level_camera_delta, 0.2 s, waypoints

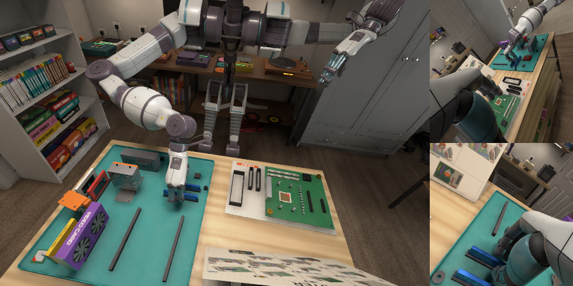R -87 651 432, 0 100 -1, -19 -1 -98, 20, tips 21 38 154, 33 78 155, 9 78 155. L 484 308 760, 0 100 0, 75 0 66, 119, tips 21 12 152, 34 -127 155, 9 -129 155. Base. Camera 694, 4 67 74, 100 -7 0

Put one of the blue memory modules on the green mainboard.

R500500500500500500497t500503500i500497500m500498500 L500500500500500500500t501500500i500498500m500499500
